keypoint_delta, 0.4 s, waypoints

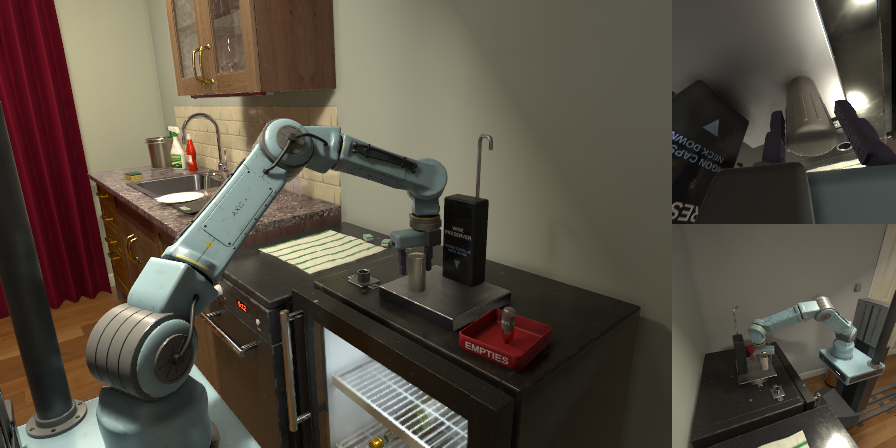R 187 389 971, 1 100 0, -95 1 -30, 51. Base. Camera 474, -1 28 96, 100 4 0

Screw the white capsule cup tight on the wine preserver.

R487500515459501543541500455 B499500500
